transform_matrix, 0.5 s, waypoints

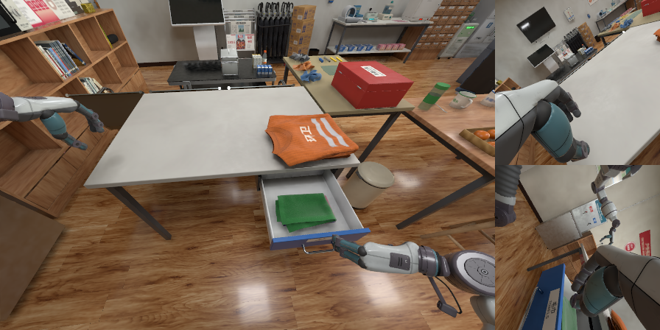R 352 -320 790, 59 29 -75, 0 93 36, 6, tips 21 45 153, 30 71 154, 6 71 154. L 691 457 1012, 13 -3 -99, -97 21 -14, 53, tips 21 -21 154, 30 -95 155, 6 -95 154. Base. Head -6 49. Camera 226 -8 1347, 66 -6 -75, -10 -100 0
right matrix: -0.804 -0.001 0.594 0.352 0.212 0.934 0.288 -0.320 -0.555 0.358 -0.751 0.790; gripper: 0.006; thumb: 0.021 0.045 0.153; index: 0.030 0.071 0.154; middle: 0.006 0.071 0.154
left matrix: -0.216 -0.968 0.131 0.691 -0.976 0.213 -0.033 0.457 0.004 -0.135 -0.991 1.012; gripper: 0.053; thumb: 0.021 -0.021 0.154; index: 0.030 -0.095 0.155; middle: 0.006 -0.095 0.154
base: 0.000 0.000 0.000
head: -0.098 0.851

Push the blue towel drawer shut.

right matrix: -0.724 0.004 0.689 0.346 0.250 0.933 0.258 -0.307 -0.643 0.359 -0.677 0.736; middle: 0.006 0.072 0.155
left matrix: -0.215 -0.968 0.131 0.692 -0.977 0.213 -0.032 0.457 0.003 -0.134 -0.991 1.012; index: 0.030 -0.095 0.154
head: -0.099 0.852
